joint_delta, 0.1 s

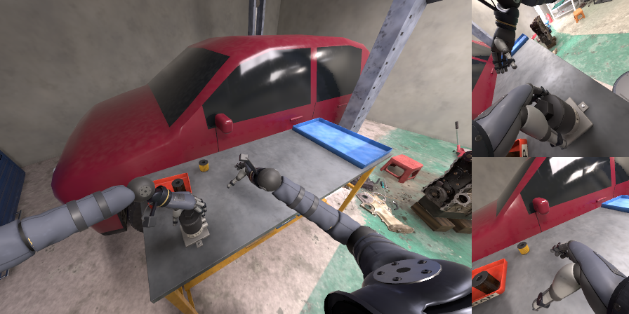R joints 21 41 -28 117 17 -65 97, 586 -200 175, 44 56 -70, 79 -62 1, 96, tips 15 -12 123, 21 106 124, 4 106 125, -12 107 122, -28 104 102. L joints 77 30 -95 91 100 -48 -39, 501 14 102, 0 1 -100, 1 100 1, 91, tips 15 6 125, 21 -100 126, 4 -100 125, -13 -100 122, -28 -100 105. Torso joints 782. Base. Camera 130 -31 657, 73 -29 -62, -36 -93 0

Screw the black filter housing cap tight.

Rt500500501i500500500m500500500r500499501l500501500 L528522450579323579818501t500500500i500500500m500500500r500500500l500501501 B500500500
